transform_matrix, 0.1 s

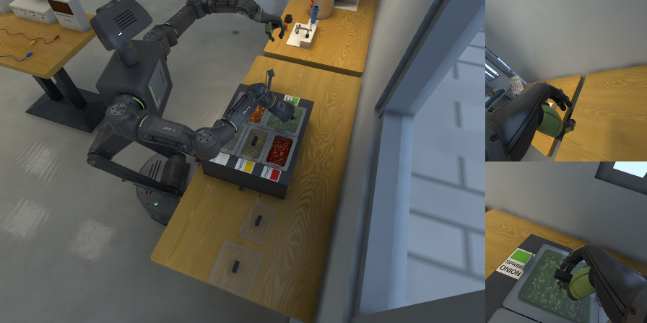R 629 19 147, 10 37 -92, 96 -27 0, 22, tips 14 27 124, 24 65 125, 6 65 125, -10 43 56, -22 42 51. L 564 409 260, 28 -1 -96, -87 -42 -25, 24, tips 15 -27 124, 24 -67 125, 6 -67 125, -10 -41 66, -21 -39 60. Base. Camera 539 -830 1065, -6 54 -84, 99 11 -1
right matrix: 0.246 0.964 0.103 0.629 0.891 -0.267 0.368 0.019 0.382 0.001 -0.924 0.147; gripper: 0.022; thumb: 0.014 0.027 0.124; index: 0.024 0.065 0.125; middle: 0.006 0.065 0.125; ring: -0.010 0.043 0.056; little: -0.022 0.042 0.051
left matrix: 0.399 -0.874 0.277 0.564 -0.908 -0.419 -0.014 0.409 0.128 -0.246 -0.961 0.260; gripper: 0.024; thumb: 0.015 -0.027 0.124; index: 0.024 -0.067 0.125; middle: 0.006 -0.067 0.125; ring: -0.010 -0.041 0.066; little: -0.021 -0.039 0.060
base: 0.000 0.000 0.000

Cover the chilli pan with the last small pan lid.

right matrix: 0.247 0.964 0.103 0.630 0.891 -0.267 0.368 0.018 0.382 0.001 -0.924 0.147; gripper: 0.024; index: 0.024 0.067 0.125; middle: 0.006 0.066 0.125; ring: -0.010 0.042 0.060; little: -0.022 0.041 0.054
left thumb: 0.016 -0.028 0.124; index: 0.024 -0.066 0.125; middle: 0.006 -0.066 0.125
